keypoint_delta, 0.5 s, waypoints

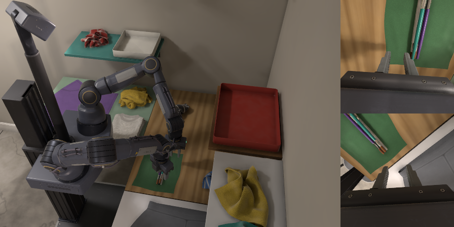R -61 1242 865, 1 100 3, 67 2 -74, 40. L -1 1331 1052, -1 100 -4, -98 0 22, 30. Base. Camera 2154, -1 70 72, 100 2 0

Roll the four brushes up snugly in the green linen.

R523558523493501483507499516 L507510500505500500497500502 B500500500
